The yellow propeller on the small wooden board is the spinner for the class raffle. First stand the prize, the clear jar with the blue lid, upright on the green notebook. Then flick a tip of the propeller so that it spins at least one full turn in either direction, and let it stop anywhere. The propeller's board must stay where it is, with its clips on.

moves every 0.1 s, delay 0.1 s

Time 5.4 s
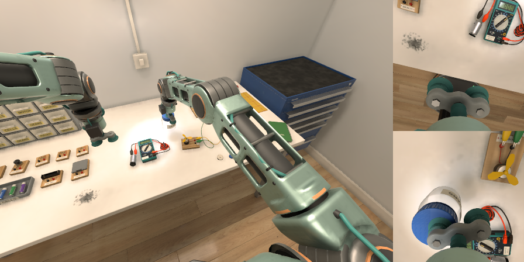C545 R466637405494599510553511416000e509561334 L424603339500600500592500539040e422514268

hold
hold
hold
R510491499
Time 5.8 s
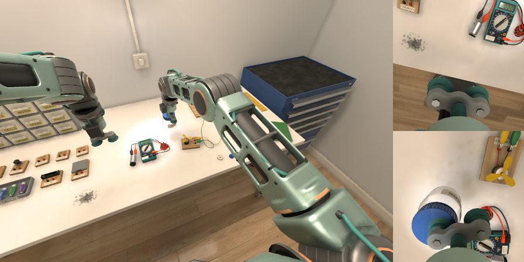C545 R467636404494599509553511416000e510558333 L424603339500600500592500539040e423514268

R521482499
R535477499497500498500
R546477499
R553482500e523472499
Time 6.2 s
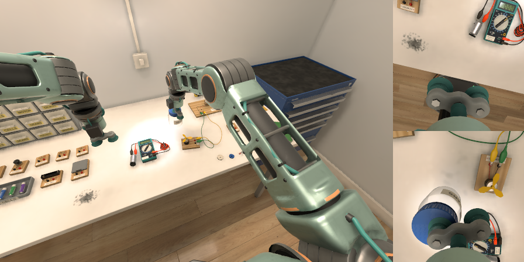C545 R478629405495599509553510416000e515549333 L424603339500600500592500539040e423514268

R556489501496499498500
R557496500
R557499500497500498500
R557500500
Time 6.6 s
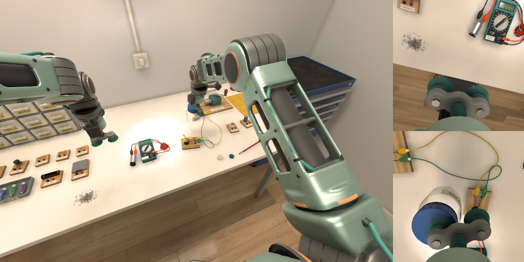C545 R502625405495600507554509416000e526538332 L424603339500600500592500539040e422514268

R557500501497500498500
R556500501
R557500501497500497500
R557500500
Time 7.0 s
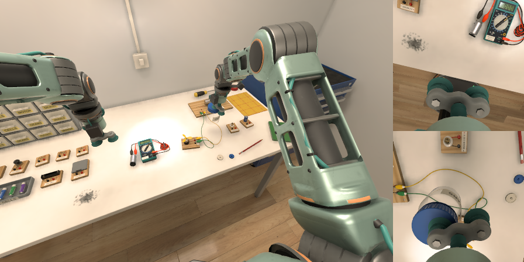C545 R526625406495600507554508416000e538533333 L424603339500600500592500539040e422514268

R557500500497500498500
R558500500497500498500
R558500500
R556500500497500497500
